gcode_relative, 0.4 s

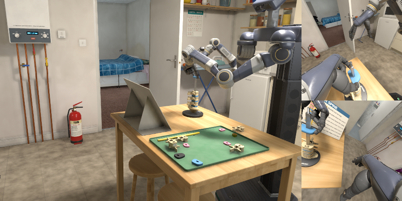R 352 -422 1038, 0 0 -100, 100 0 0, 96, tips 15 -12 123, 21 106 124, 4 106 125, -13 107 122, -28 104 102. L 426 -200 1022, -48 -13 -87, -22 97 -2, 29, tips 15 -16 124, 15 -74 125, 6 -45 63, -10 -42 56, -22 -42 51. Base. Camera 822 1497 1275, -5 -97 -25, -100 5 1

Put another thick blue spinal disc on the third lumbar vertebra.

T2 G91 G1 X-0.2 Y-0.1 Z-69.7 A0.0 B0.0 C0.0 S13.8
